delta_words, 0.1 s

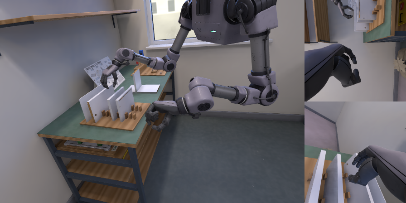R -318 395 1013, -14 99 -9, -75 -17 -64, 33, tips 15 23 124, 23 71 125, 5 71 125, -13 71 122, -33 72 109. L -53 392 529, -70 57 -43, 63 21 -75, 6, tips 16 -31 108, 22 -62 110, 5 -43 74, -11 -40 66, -27 -38 59. Base. Camera 1417, -5 47 88, 99 11 0

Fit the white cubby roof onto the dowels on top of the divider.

R left 14 down 4 away 4 cw 9 tipright 2 open 1t500500500i500500500m500500500r500500500l500500500 L right 0 open 1t500501500i500500500m500500500r500500500l500500500
